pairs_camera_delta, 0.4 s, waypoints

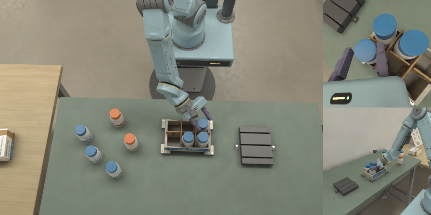R 141 72 1158, 57 77 27, -73 63 -26, 49. Camera 1194, -2 -39 -92

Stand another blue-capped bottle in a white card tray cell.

position x=-9 y=-11 z=-37 rotation rx=+0.3 ry=+0.4 rz=+0.3 grip=-1
